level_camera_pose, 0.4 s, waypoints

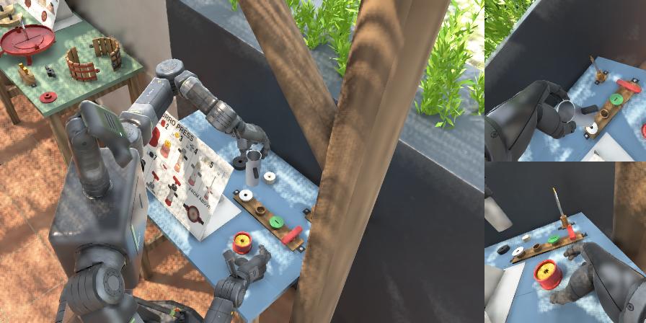R 43 1314 806, -23 58 78, 96 0 28, 84, tips 15 -3 125, 23 96 125, 6 96 126, -10 40 66, -22 39 59. L 60 1092 1028, 0 100 0, -91 0 -42, 41, tips 15 -18 124, 24 -74 125, 7 -75 125, -10 -42 56, -22 -42 51. Base. Camera 1352, 2 74 68, 100 -2 0
R511829452477558578596500528084t500500500i500500500m500500500r500500500l500500500 L515773507500600500409500458041t500500500i500500500m500500500r500500500l500500500 B500500500

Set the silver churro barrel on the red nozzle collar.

R511829451477558578596500528084r500500499l500500499 L511784473499600499432499426026t502476494i498512498m500512497
